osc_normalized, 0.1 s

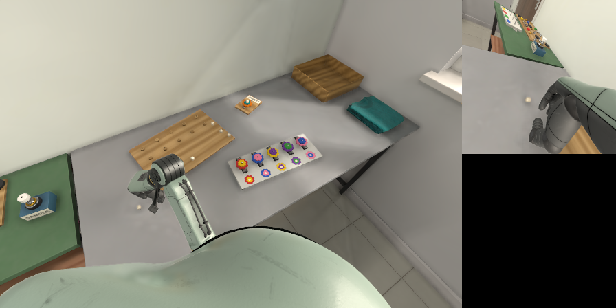R 261 423 35, 0 -1 -100, -13 99 -1, 10, tips 22 36 129, 23 78 131, 7 52 90, -13 48 80. Base. Head 24 54. Camera 96 30 741, 54 24 -81, 41 -91 0

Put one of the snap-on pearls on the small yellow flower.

[-0.049, 0.041, -0.011, 0.000, -0.001, 0.023, 0.82, 0.000, 0.000, 0.000, 0.000, 0.000, 0.000, 0.000, 0.000, 0.000, 0.000, 0.000, 0.000, 0.000, 0.000, 0.000, 0.000, 0.000]
